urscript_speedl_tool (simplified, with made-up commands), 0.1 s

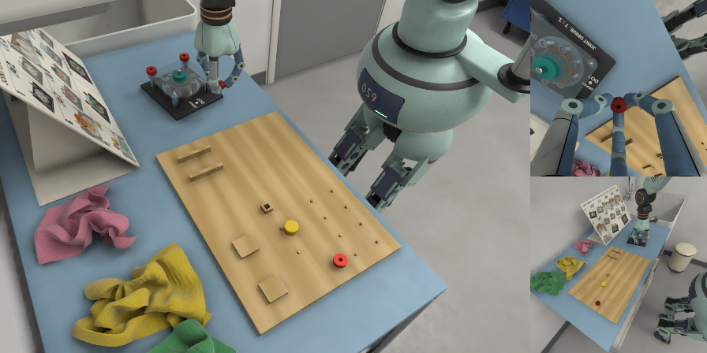R -70 524 694, 1 100 -1, 79 -1 -61, 19, tips 0 -18 146, 15 8 146, -15 8 146. Base. Camera 606, 4 77 64, 100 -6 0

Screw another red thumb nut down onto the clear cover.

speedl(in_tool([0.093, -0.146, -0.002, 0.00, 0.07, -1.03]), a=5)
rq_move(248)
set_thumb([0.000, 0.000, 0.000])
set_index([0.000, 0.000, 0.000])
set_middle([0.000, 0.000, 0.000])
set_base([0.000, 0.000, 0.00])
